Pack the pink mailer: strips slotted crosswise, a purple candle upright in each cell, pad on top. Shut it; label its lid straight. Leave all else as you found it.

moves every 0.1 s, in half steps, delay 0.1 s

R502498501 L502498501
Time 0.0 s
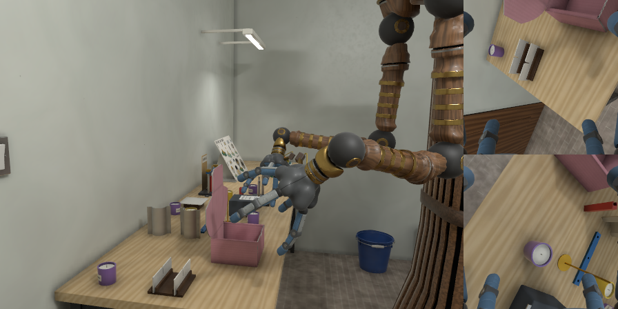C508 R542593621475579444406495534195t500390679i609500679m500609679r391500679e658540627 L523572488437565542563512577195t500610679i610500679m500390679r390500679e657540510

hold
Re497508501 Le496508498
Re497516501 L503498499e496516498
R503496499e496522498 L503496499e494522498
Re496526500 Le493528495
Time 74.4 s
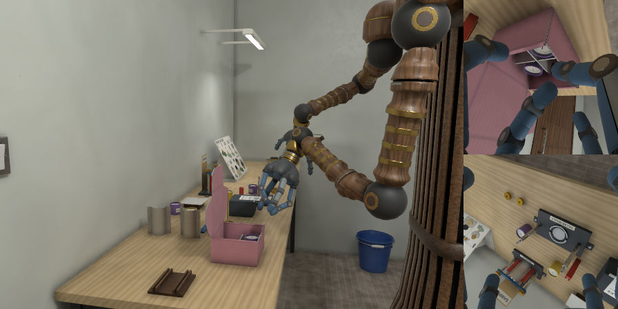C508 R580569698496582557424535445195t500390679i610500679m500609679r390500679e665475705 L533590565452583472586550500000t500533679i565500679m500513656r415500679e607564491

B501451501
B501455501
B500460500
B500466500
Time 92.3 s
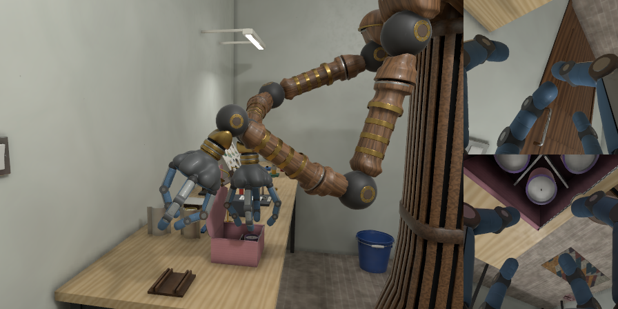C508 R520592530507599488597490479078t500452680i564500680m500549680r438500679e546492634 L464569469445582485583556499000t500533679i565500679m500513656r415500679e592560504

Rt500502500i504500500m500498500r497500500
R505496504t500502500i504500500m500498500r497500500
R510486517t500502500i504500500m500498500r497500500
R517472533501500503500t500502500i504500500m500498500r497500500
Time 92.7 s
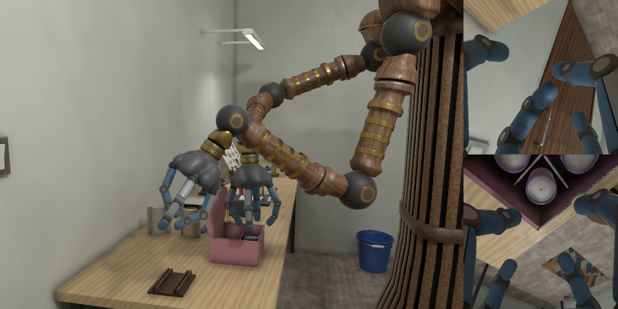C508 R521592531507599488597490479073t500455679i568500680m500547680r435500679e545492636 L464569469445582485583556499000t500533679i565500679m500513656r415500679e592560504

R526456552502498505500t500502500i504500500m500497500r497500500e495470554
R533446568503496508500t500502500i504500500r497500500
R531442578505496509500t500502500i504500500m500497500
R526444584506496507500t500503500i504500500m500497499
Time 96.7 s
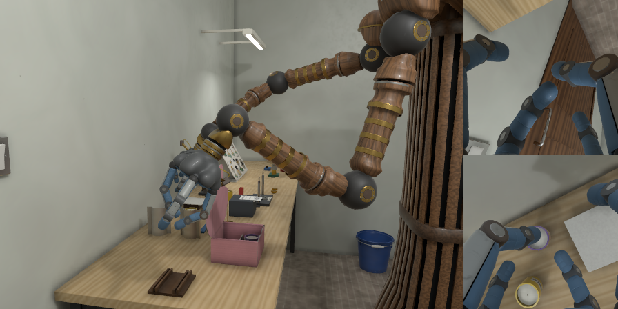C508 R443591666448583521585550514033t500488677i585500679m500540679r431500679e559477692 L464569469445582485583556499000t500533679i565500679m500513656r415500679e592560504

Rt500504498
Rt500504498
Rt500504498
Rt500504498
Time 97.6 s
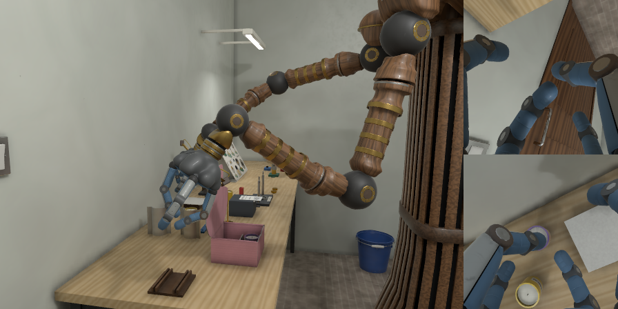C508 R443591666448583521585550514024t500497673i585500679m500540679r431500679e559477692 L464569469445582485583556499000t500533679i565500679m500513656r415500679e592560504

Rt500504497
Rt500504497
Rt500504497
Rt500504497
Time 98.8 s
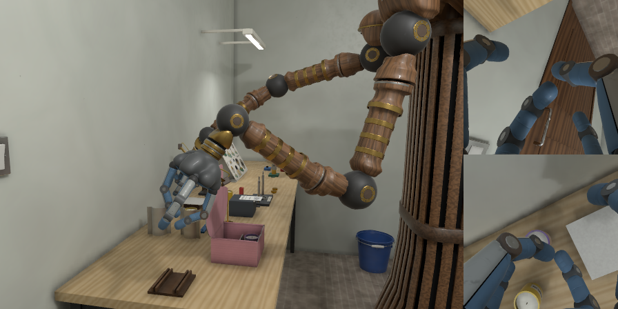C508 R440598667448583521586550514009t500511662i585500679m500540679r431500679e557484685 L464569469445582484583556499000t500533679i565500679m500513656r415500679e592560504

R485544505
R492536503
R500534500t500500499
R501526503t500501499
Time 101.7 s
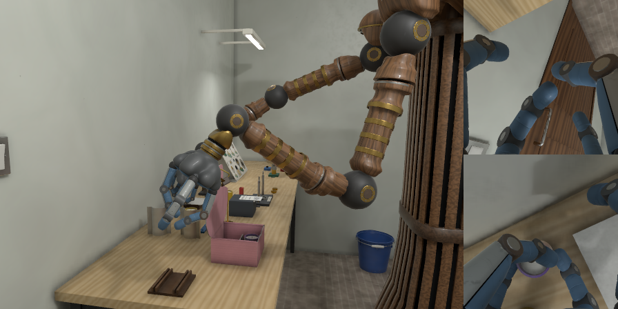C508 R436612668448583521585550514000t500516655i585500679m500536679r440500679e556493675 L464569469445582485583556499000t500533679i565500679m500513656r415500679e592560504

Rm500498500
Rm499498500r502500500
hold
Rt500500499m498498500
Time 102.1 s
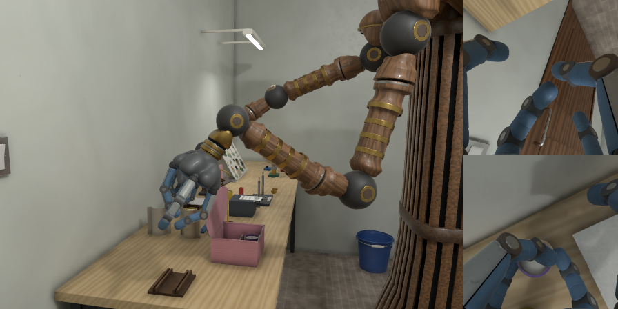C508 R436612668448583521585550514001t500514656i585500679m501534679r441500679e556493675 L464569469445582485583556499000t500533679i565500679m500513656r415500679e592560504

Rt500501499
Rt500501499
Rt500501498r502501500
Rt500501499
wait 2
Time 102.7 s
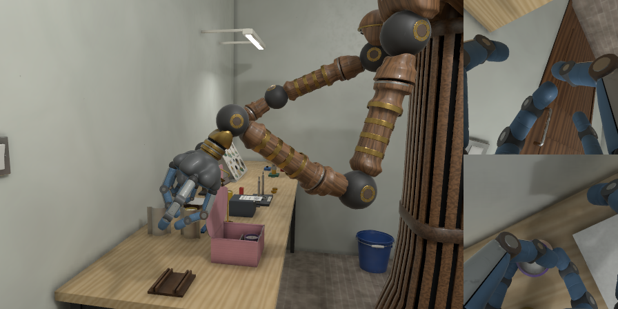C508 R436612668448583521585550514000t500516655i585500679m500534679r441500679e556493675 L464569469445582485583556499000t500533679i565500679m500513656r415500679e592560504

hold
R504482500
R504462500
R504444502
R508434497t500499500m501498500r501500500
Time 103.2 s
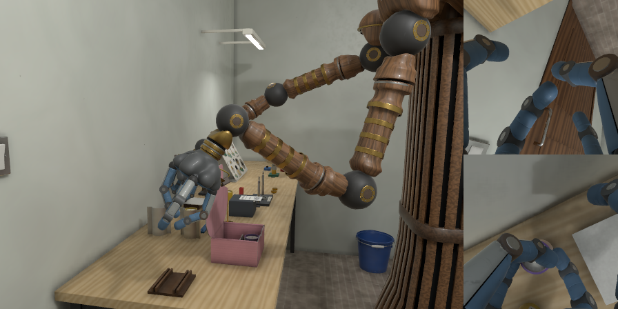C508 R436605668448583521585550514000t500516655i585500679m499533679r442501679e556488680 L464569469445582485583556499000t500533679i565500679m500513656r415500679e592560504

R526430478500502500500e500448532
R545434460500504500500e503444534
R536460470t500501499m500498500
R515486489
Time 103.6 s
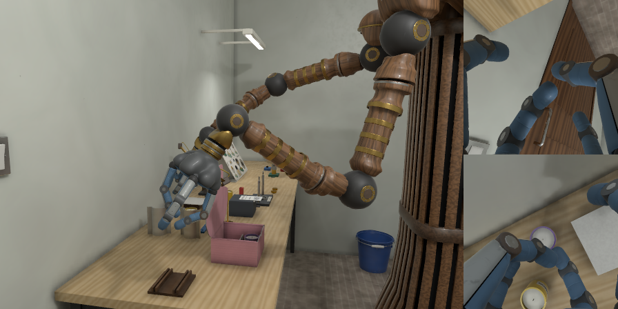C508 R442593663448582522585551512000t500515654i585500679m500532679r442500679e557479687 L464569469445582485583556499000t500533679i565500679m500513656r415500679e592560504

R503500499499500497500t500501499
Rt500501499m500498500
hold
Rt500501499m500498500
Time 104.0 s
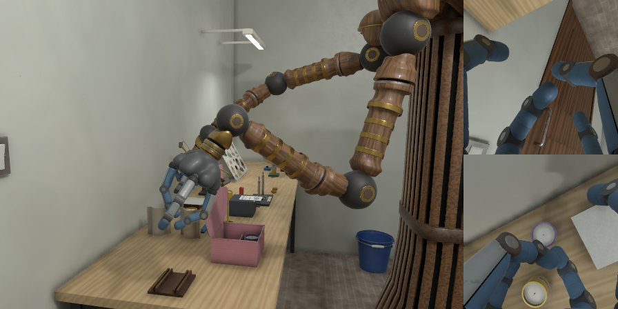C508 R443593662449583522586550512000t500516653i585500679m500530679r442500679e557477688 L464569469445582485583556499000t500533679i565500679m500513656r415500679e592560504

Rm500502500r497500500
Rm500502500r496500501
hold
Rt500499501m500502500r497500500
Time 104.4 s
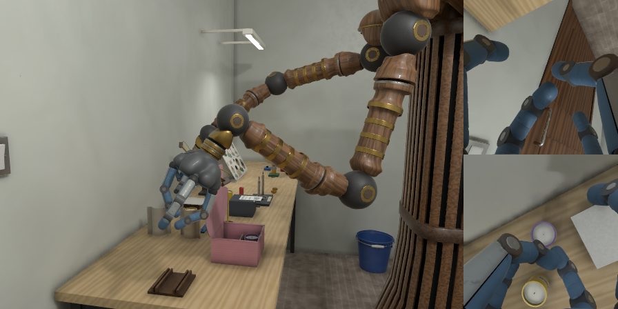C508 R443593662449583522586550512000t500517652i585500679m500531679r439500680e557477688 L464569469445582485583556499000t500533679i565500679m500513656r415500679e592560504

Rt500498501
Rr498500500
Rm500502500r497500500
Rt500501499
hold
Rm500502500r498500500
Rt500501499r498500500
Rr498500500
Rt500501499m500502500r498500500
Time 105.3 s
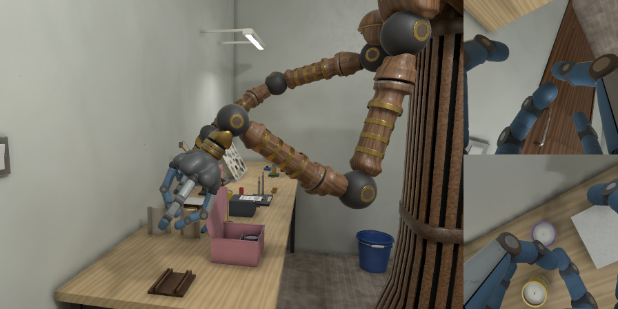C508 R443593662449583522586550512000t500517652i585500679m500535679r434500679e557477688 L464569469445582485583556499000t500533679i565500679m500513656r415500679e592560504

Rt500501500m500503499r496500499
R495504507t500500501
R487516516t500499502m500503500
R477528523500498500500m500503500
R473538528499496502500t500500499
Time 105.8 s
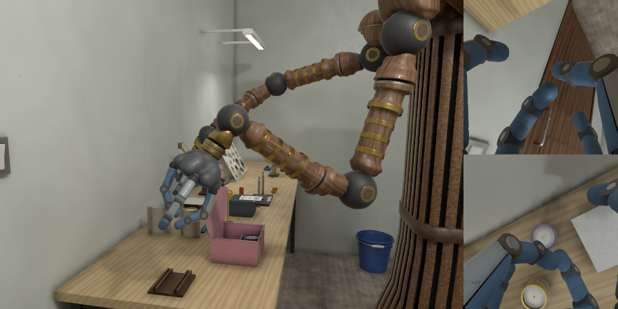C508 R440596664449583522586550512001t500517653i585500679m500538679r431500678e556481685 L464569469445582485583556499000t500533679i565500679m500513656r415500679e592560504

R480542522t500499500
R493544512
R499540502t500500499
R504536500
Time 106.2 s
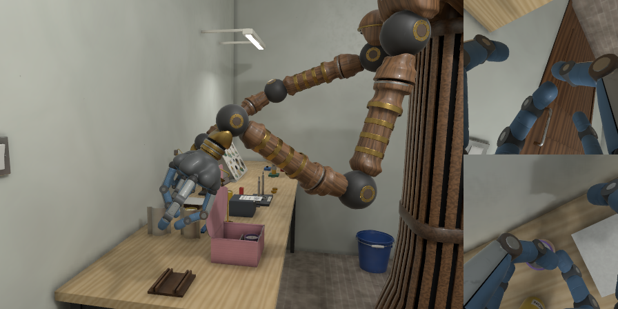C508 R436605668448583520586550513004t500516653i585500679m500540678r430500678e556489679 L464569469445582484583556499000t500533679i565500679m500513656r415500679e592560504

R504530502
R504526500t500501498
R503514499t500501499
R504506500
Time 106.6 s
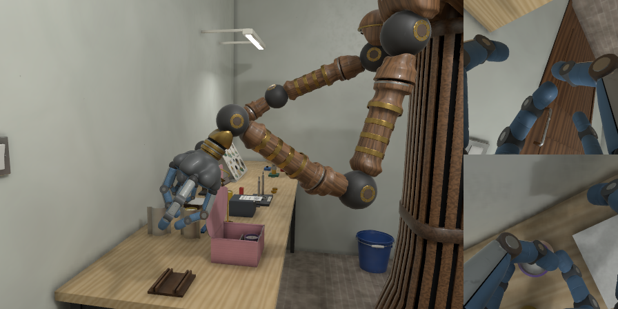C508 R436612668448583520585550513003t500517650i585500679m500540678r430500678e556494676 L464569469445582485583556499000t500533679i565500679m500513656r415500679e592560504

Rt500500501
Rt500500501
R504496502t500499502m500497500r505500500
Rt500499502
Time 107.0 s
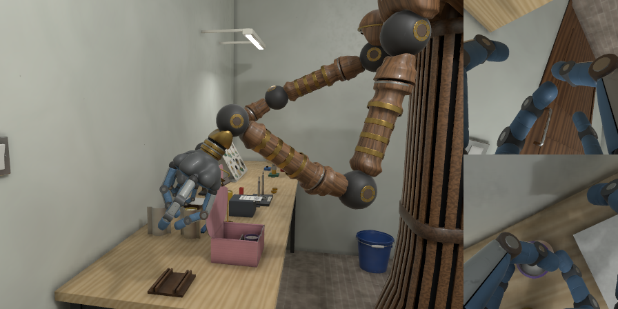C508 R436612668448583520585550513002t500517652i585500679m500539678r431500678e556494675 L464569469445582485583556499000t500533679i565500679m500513656r415500679e592560504

Rr505500500
Rt500500499m500497500r505500500
Rt500500499r504500500
Rm500497500r504500500
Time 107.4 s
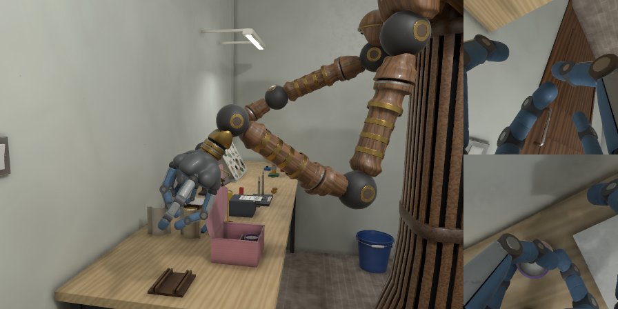C508 R436612668448583520585550513000t500517652i585500679m500536679r437500679e556494675 L464569469445582485583556499000t500533679i565500679m500513656r415500679e592560504

Rt500500499m500497500r504500500
Rr504500500
Rm500497500r504500500
Rt500501499r504499500
Rm499497500
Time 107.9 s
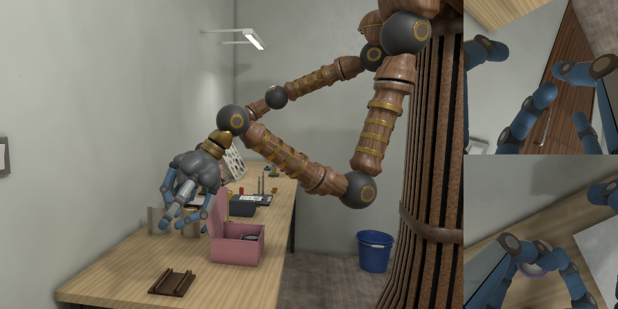C508 R436612668448583520585550513000t500517651i585500679m501533679r441500679e556494675 L464569469445582485583556499000t500533679i565500679m500513656r415500679e592560504

Rr503499501
Rt500500501m498497500r503500501
Rr504501500
Rt500499502m497497500r505502499
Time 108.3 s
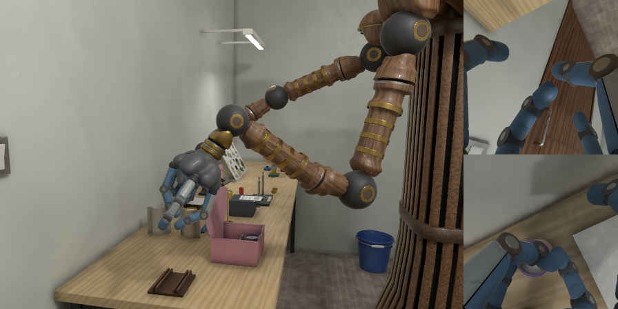C508 R436612668448583520585550513000t500518651i585500679m501532680r441499680e556494675 L464569469445582485583556499000t500533679i565500679m500513656r415500679e592560504

Rt500499502m496497500r504503499
Rr504504499
Rt500500499m496496500
Rt500499500m496495499r503504499
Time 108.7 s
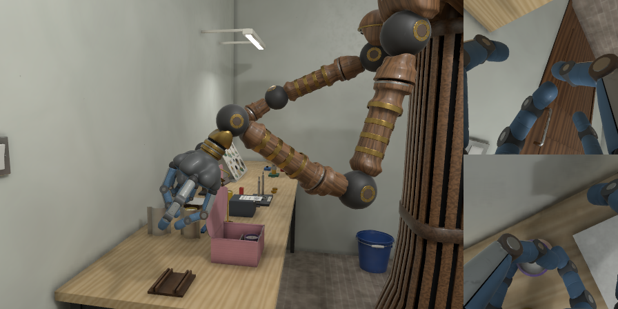C508 R436612668448583520585550513000t500517653i585500679m501531681r441500680e556494676 L464569469445582485583556499000t500533679i565500679m500513656r415500679e592560504

Rm496494498
hold
hold
hold
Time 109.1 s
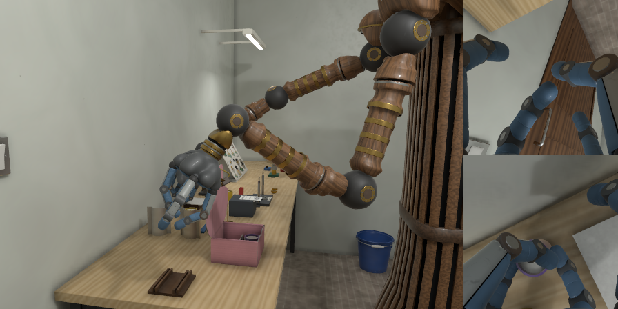C508 R436612668448583520585550513000t500516653i585500679m501529680r440501679e556494676 L464569469445582485583556499000t500533679i565500679m500513656r415500679e592560504

R504482500
R504462500e492474510
R502444501
R507434494
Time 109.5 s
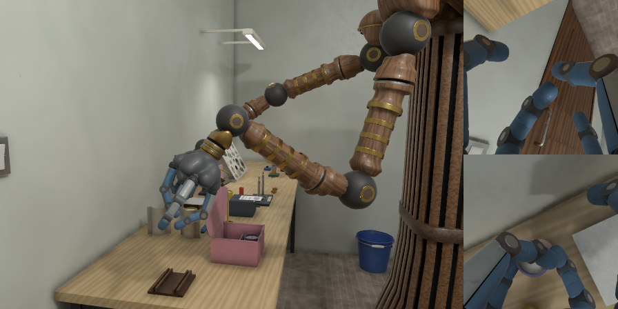C508 R436606668448583521585551513000t500516653i585500679m500529680r439502679e556488679 L464569469445582485583556499000t500533679i565500679m500513656r415500679e592560504

R528428479501502498500
R549428460501504498500
R564438444498506499500
R571446439498506499500
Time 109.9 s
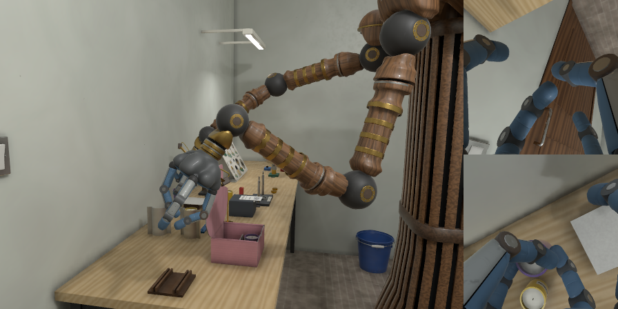C508 R443593662448583522586550512000t500516653i585500679m501529680r439502679e557479687 L464569469445582485583556499000t500533679i565500679m500513656r415500679e592560504

R573450435499506497500e502464516
R574454436499508497500e497464507
R574456436499508497500
R576456436499508497500
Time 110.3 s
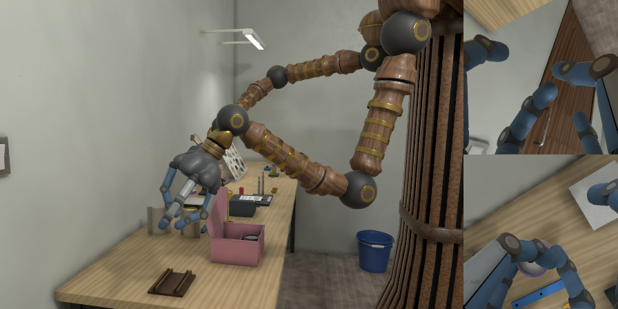C508 R461581647450583524586550507000t500516653i585500679m501529680r439502679e559468694 L464569469445582485583556499000t500533679i565500679m500513656r415500679e592560504

R577458435499508497500
R577460435501508498500
R578462433501510498500
R578464433499510497500
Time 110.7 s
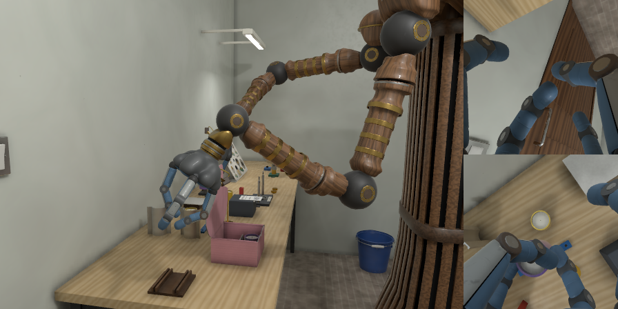C508 R478572633452583527587550501000t500516653i585500679m500529680r439502679e559464694 L464569469445582485583556499000t500533679i565500679m500513656r415500679e592560504

R579468431499512497500e482494475
R579470431501512498500e477496467
R580476427501512498500e476510460
R578482426501514498500e474516454
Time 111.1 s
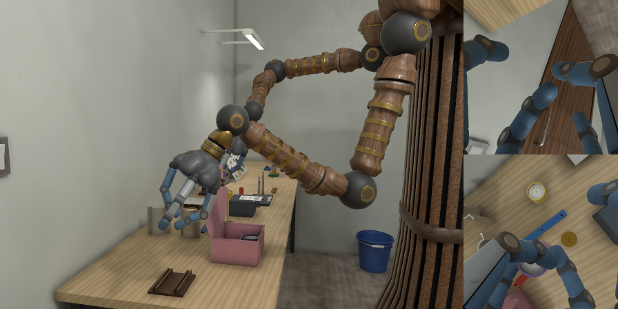C508 R495566619455584531587549494000t500516653i585500679m500529680r439502679e555464688 L464569469445582485583556499000t500533679i565500679m500513656r415500679e592560504

R575490423501516498500e469526439
R573500418501518498500e468538430
R565514412500518500500e467546417
R551526409500520500500e468552404
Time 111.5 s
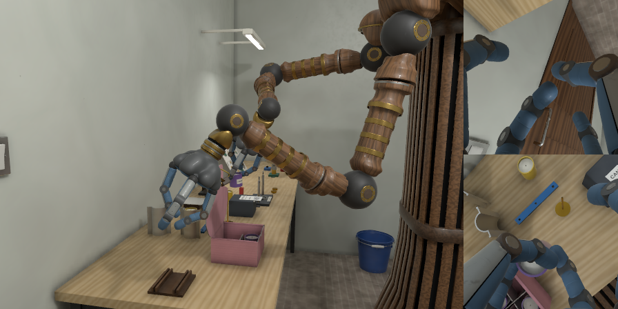C508 R508565604458584535586549484000t500516653i585500679m500529680r439502679e550468678 L464569469445582484583556499000t500533679i565500679m500513656r415500679e592560504

R532536407501520498500
R517544407501518498500
R501550409502518501500
R487554412501516503500
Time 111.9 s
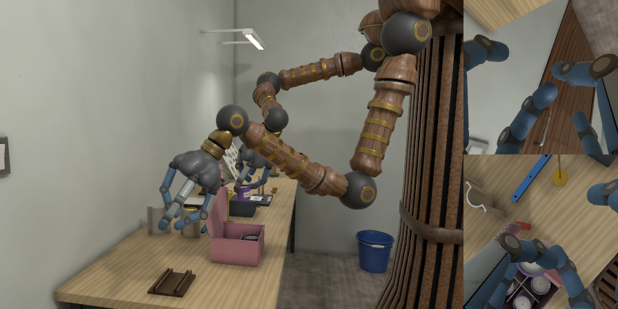C508 R514576582465583543582549471000t500516653i585500679m500529680r439502679e544483650 L464569469445582485583556499000t500533679i565500679m500513656r415500679e592560504

R477550419499514502500
R473544428499510502500e502530408
R477532445499506502500e503518430
R484520465497504503500e503510456
